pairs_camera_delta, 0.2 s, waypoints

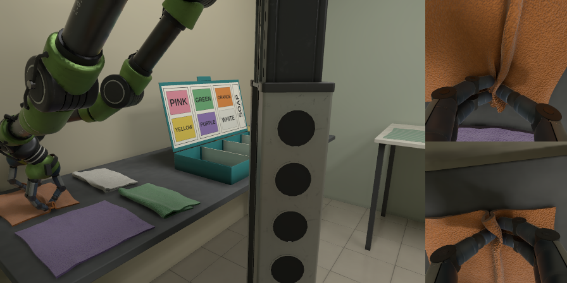R -635 159 988, 1 97 25, 64 -20 74, 0, tips 0 -7 141, 12 9 144, -12 10 144. L -495 189 862, -1 98 22, 64 -16 75, 1, tips 0 8 142, 12 -11 144, -12 -11 145. Base. Camera 399, 0 -97 -23

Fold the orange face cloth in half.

R: position x=+0 y=-10 z=-2 rotation rx=-0.1 ry=-0.1 rz=+0.0 thumb thumb_x=+0 thumb_y=+21 thumb_z=-12 index index_x=+0 index_y=-17 index_z=-8 middle middle_x=+0 middle_y=-17 middle_z=-8 | L: position x=+2 y=-8 z=-2 rotation rx=+0.1 ry=+0.1 rz=-0.2 grip=-1 thumb thumb_x=+0 thumb_y=-22 thumb_z=-13 index index_x=+0 index_y=+19 index_z=-9 middle middle_x=+0 middle_y=+20 middle_z=-9 | base forward=+0 left=+0 turn_left=+0.0
